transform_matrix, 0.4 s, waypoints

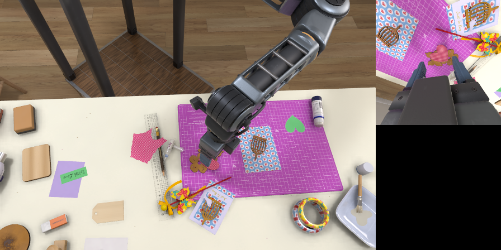R 704 -309 71, 1 0 -100, 1 -100 0, 68. Camera 792 -564 726, -26 36 -90, 76 65 4
matrix: 1.000 0.013 0.008 0.704 0.013 -1.000 0.002 -0.309 0.008 -0.001 -1.000 0.071; gripper: 0.068

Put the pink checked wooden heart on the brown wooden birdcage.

matrix: 1.000 0.012 0.004 0.704 0.012 -1.000 -0.002 -0.311 0.004 0.002 -1.000 0.018
